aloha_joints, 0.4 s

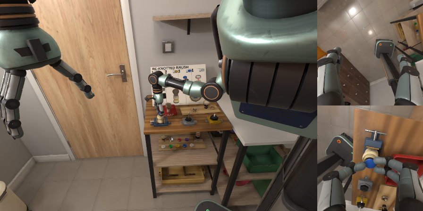R joints 28 -5 68 -1 -101 44, 547 -188 79, -8 5 -100, 75 -66 -9, 15, tips 0 -18 130, 12 15 130, -12 14 130. L joints -5 143 117 -42 64 -73, 412 362 478, 0 0 -100, 0 -100 0, 126, tips 0 75 145, 12 -74 147, -12 -74 147. Torso joints 827. Base. Camera 84 460 636, 50 -69 -53, -83 -56 -5
[-0.085, 2.497, 2.035, -0.725, 1.123, -1.269, 1.00, 0.000, 0.075, 0.145, 0.012, -0.074, 0.147, -0.012, -0.074, 0.147, 0.490, -0.082, 1.188, -0.024, -1.760, 0.761, 0.12, 0.000, -0.018, 0.130, 0.012, 0.015, 0.130, -0.012, 0.014, 0.130, 0.827, 0.000, 0.000, 0.000]

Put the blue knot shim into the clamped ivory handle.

[-0.085, 2.498, 2.035, -0.724, 1.123, -1.269, 1.00, 0.000, 0.075, 0.145, 0.012, -0.074, 0.147, -0.012, -0.074, 0.147, 0.491, -0.079, 1.174, -0.014, -1.749, 0.762, 0.15, 0.000, -0.021, 0.130, 0.012, 0.018, 0.130, -0.012, 0.017, 0.130, 0.827, 0.000, 0.000, 0.000]
